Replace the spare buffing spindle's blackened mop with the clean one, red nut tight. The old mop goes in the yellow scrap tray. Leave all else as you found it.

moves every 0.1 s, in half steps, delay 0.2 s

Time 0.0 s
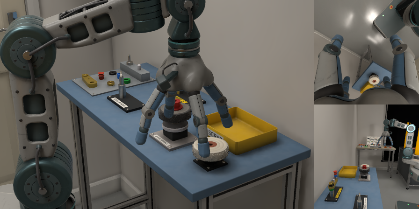C524 R509617485500600500466500594161t500407658i593500658m500593658r407500658e440568475

hold
B504500501
B515500504
B529500508
B542500511
B551501514
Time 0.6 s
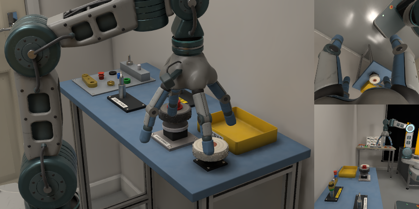C524 R513617487500600500466500594161t500407658i593500658m500593658r407500658e442568476

B556501516
B557501515
B554501513
B547501512
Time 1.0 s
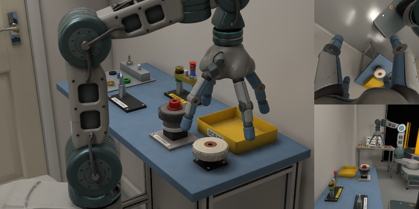C524 R534617502500600500462500592161t500407658i593500658m500593658r407500658e462568486

B536500508
B523500504
hold
hold
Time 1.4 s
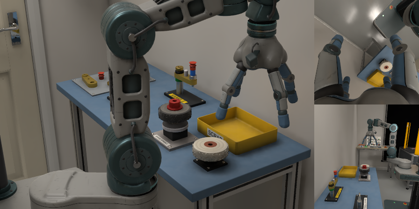C524 R551617513500600500459500591161t500407658i593500658m500593658r407500658e482568497

hold
hold
hold
hold
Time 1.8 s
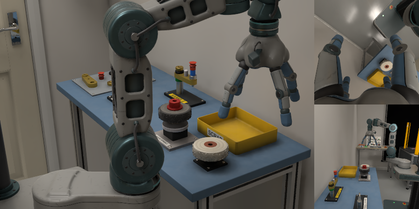C524 R552617514500600500459500591161t500407658i593500658m500593658r407500658e483568498

hold
hold
hold
R500502508500502500500
R501506527500506500500
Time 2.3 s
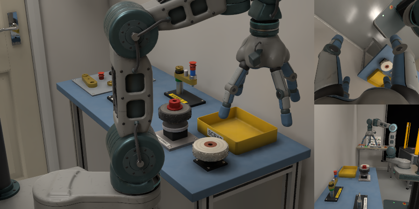C524 R552617514500600500459500591161t500407658i593500658m500593658r407500658e483568498

R500512553500512500500
R499518579500520500500
R495524601500526500500
R487528622500530500500
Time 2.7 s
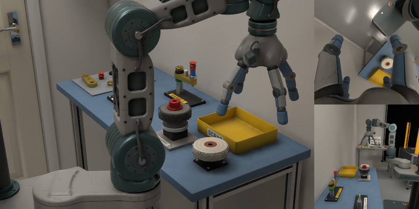C524 R552619522500600500465500594161t500407658i593500658m500593658r407500658e484568500

R474532640500534500500
R459536653500538500500e493502578
R446538659500540498500e484502583
R429538658500542498500e479502579
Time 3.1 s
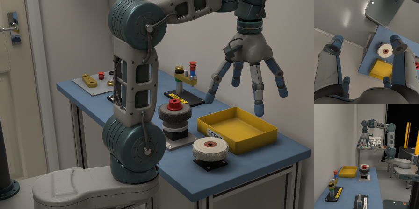C524 R548625548500600500488500599161t500407658i593500658m500593658r407500658e486568511

R417540649502542500500e476502575
R409540639502540500500e470502572
R403538626502536500500e465502565
R402534608502532500500
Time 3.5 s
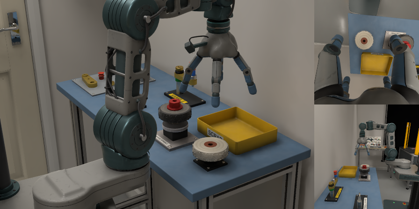C524 R533634581500600499520501598161t500407658i593500658m500593658r407500658e482569529

R410528587502528500500
R424524567502524500500
R442518548502518500500
R462510529502510500500
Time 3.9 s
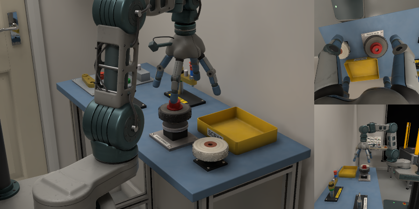C524 R511642605500600499544501590161t500407658i593500658m500593658r407500658e474570544

R482504511
hold
R500500500500500500500
hold
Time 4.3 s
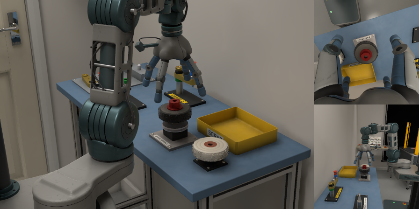C524 R506643609500600500548500588161t500407658i593500658m500593658r407500658e472570545

Rt500501500i499500500m500499500r501500500
R500502498500512500500t500512500i488500500m500488500r512500500
R500504498500530500500
R502508500500558500500t500511499i489500499m500489499r511500499
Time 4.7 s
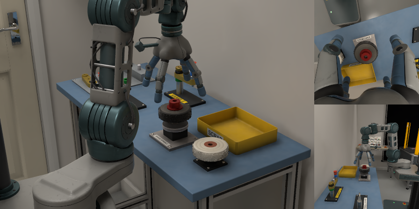C524 R506643609500600500549500587161t500408658i592500658m500592658r408500658e472570546

R502510500500586500500t500511499i490500499m500490499r510500499
R502512498500604500500t500512500i489500500m500489500r511500500
R500514498500610500500t500513500i488500500m500488500r512500500
R500514498500610500500t500513500i488500500m500488500r512500500
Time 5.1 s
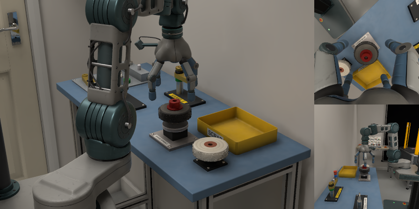C524 R506645609500600500585500553133t500425657i577500657m500577657r423500657e471570547

R502514500500610500500t500512500i488500500m500488500r512500500
R502514500500610498500t500512500i488500500m500488500r512500500
R500514498500608498500t500512500i488500500m500488500r512500500
R500512498500608500500t500512500i488500500m500488500r512500500
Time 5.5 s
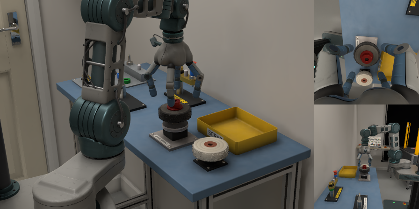C524 R506648609500600499596500474102t500441657i562500658m500562658r438500658e468570549

R500512498500610500500t500512500i488500500m500488500r512500500
R502512500500610498500t500512500i488500500m500488500r512500500
R500514500500610498500t500512500i488500500m500488500r512500500
R500514500500610500500t500512500i488500500m500488500r512500500
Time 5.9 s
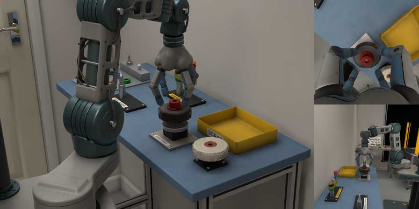C524 R507651608500600500547500412073t500457657i548500658m500548658r452500658e465570552

R500512500500608500500t500512500i487500500m500488500r513500500
R500510500500592498500t500512500i487500500m500487500r513500500
R500508500500568498500i487500500m500487500r513500500
R500504500500540500500t500505500i488500500m500488500r512500500
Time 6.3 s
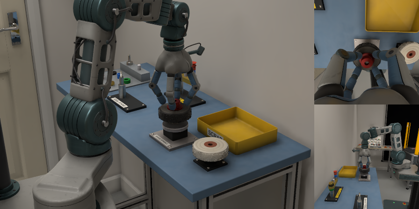C524 R507654608500600500470500405043t500472658i533500658m500534658r467500658e463571554

Rt500503498i496500498m500496498r504500498
Rt500513493i483500490m500483490r515500491
Rt500519489i474500484m500474484r525500484
Rr523500486
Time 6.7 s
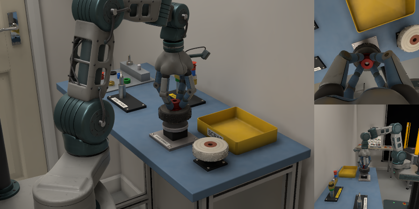C524 R507655608500600500447500415030t500477658i525500658m500526658r476500658e462571555

R498498498500496500500t500517491
R498498498500492500500t500519489i472500483m500471482r526500484
R498498498500476500500t500522488i468500480m500467480r529500482
R498498498500454500500t500524486i465500477m500464477r533500479
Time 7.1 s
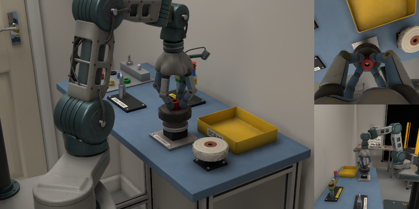C524 R507655609500600500449500414028t500478656i524500657m500525657r477500656e462571555

R498498498500428500500
R500498498500408500500m500464476
R500498498500396500500
R500498498500394502500
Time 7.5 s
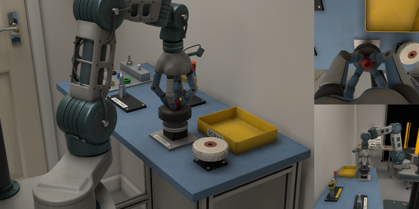C524 R506655609500600500486500401027t500479656i524500656m500525657r478500656e462571554

R502498498500394502500
R502498498502394500500e507498493
R502498498502394500500
R502498500500394500500
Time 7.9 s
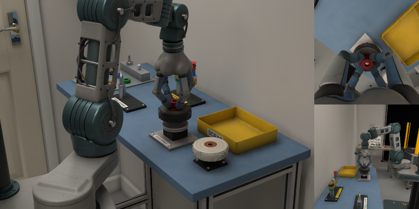C524 R506655608500600500560500420027t500479656i524500656m500525656r478500656e465570553

R502498500500394500500
R504498501500394500500
R504498501500394500500
R504498503500394500500
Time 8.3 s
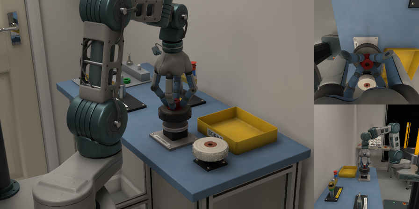C524 R506655608500600500599500485027t500479656i524500656m500525656r478500656e467570551

R504498503500394500500
R504498503500394500500
R503498505500394500500
R501498504500394500500
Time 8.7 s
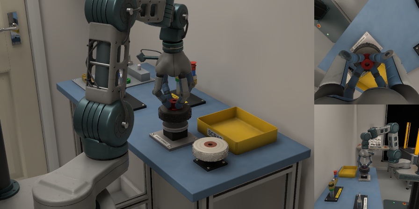C524 R506655608500600500581500559027t500479656i524500656m500525656r478500656e470570549

R501498504500394500500
R501498504500394500500
R501498504500392500500
R499498504500392500500
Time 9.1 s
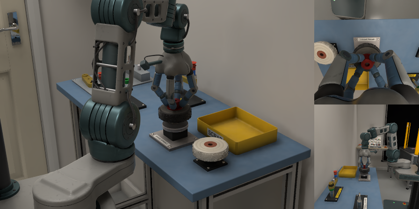C524 R507655608500600500516500599027t500479656i524500656m500525656r478500656e474570547

R499498504500394500500
R497498504500394500500
R497498504500394498500
R497498504500394500500
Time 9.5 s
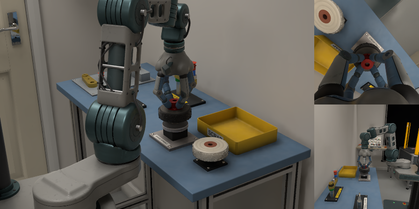C524 R507655608500600500434500575027t500479656i524500656m500525656r478500656e478570545

R497498504500394500500
R496498501500392500500
R496498501500392500500
R496498501500394500500
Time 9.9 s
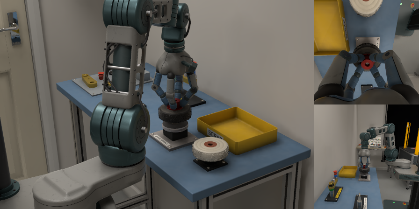C524 R507655608500600500401500516027t500479656i524500656m500525656r478500656e480571544

R496498499502394500500
R496498499502394500500i465500476r531500479
R496498499500406500500
R498498500500426500500
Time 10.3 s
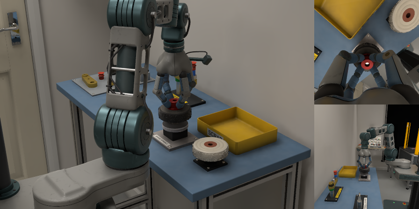C524 R507655608500600500419500442027t500479656i524500656m500525656r478500656e482572543

R498498498500452500500
hold
hold
Rt500523487i466500478m501465477r530500481
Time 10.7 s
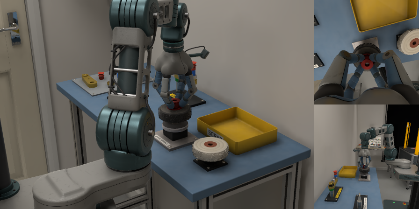C524 R507655609500600500454500411027t500479656i524500656m500525656r478500656e484572542

Rt500511495i483500491m500482491r515500492
R498498498500506500500t500499500i501500500m500501500r499500500
R498498498500512500500t500498500i502500500m500503500r498500500
R498498498500518500500t500496500i504500500m500504500r496500500
R500498498500536500500t500494500i505500500m500506500r494500500
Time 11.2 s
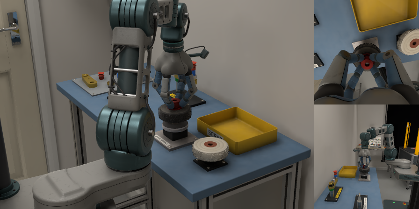C524 R507654609500600500453500412031t500477656i525500657m500526657r476500656e484572542

R500498500500560500500t500492501i506500501m500504501r494500501
R500500502500586500500t500495501i503500501
R500500500500604500500
R500500500500610500500i501500500r498500501
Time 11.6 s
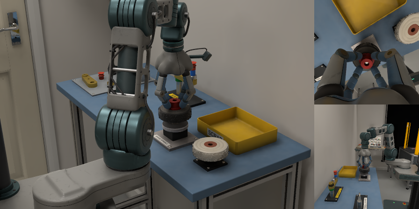C524 R506654608500600500426500433043t500469657i531500657m500531657r470500656e483572542

R500500500500612500500
R500500500500612500500
R500498500500612500500
R500498500500612500500e480496508
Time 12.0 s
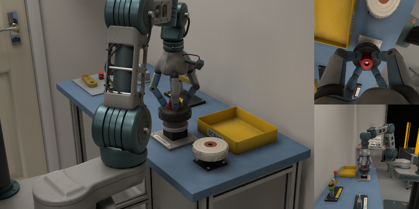C524 R507654608500600500400500508045t500468657i532500657m500532658r468500657e481571543

R500500500500612500500
R498500500500612500500
R500500498500612500500
R500500500500612500500
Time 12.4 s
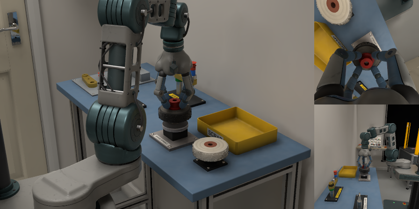C524 R506654608500600500439500579045t500468657i532500657m500532658r468500658e478570545

R500500502500612500500
R500500500500612500500
R500500498500610500500
R500500500500610502500
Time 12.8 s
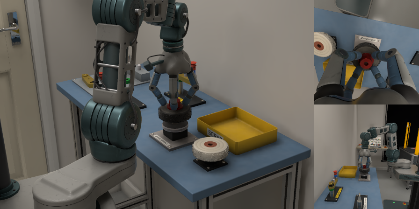C524 R506654609500600500517500599045t500468657i532500657m500532658r468500658e474570546

R500500500500612502500
R500498500500612500500
R500498500500612500500
R500500500500612500500
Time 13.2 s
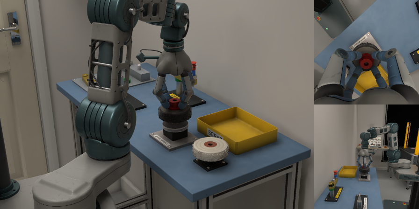C524 R507654608500600500584500554045t500468657i532500657m500532658r468500658e471570548

R500500500500612500500
R500500500500612500500
R500500498500612500500
R500500498500612500500
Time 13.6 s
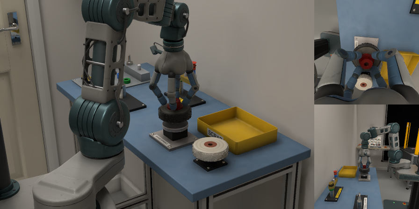C524 R506654608500600500597500474045t500468657i532500657m500532658r468500658e468570550

R500498500500610500500
R500498500500610500500
R500500500500612500500
R500500500498612500500
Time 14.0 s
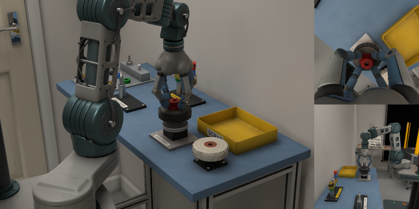C524 R507654608500600500547500412045t500468657i532500657m500532658r468500658e465570552

R500500500498608500500
R500500500500590500500
R500498500500568498500
R500498500500538498500
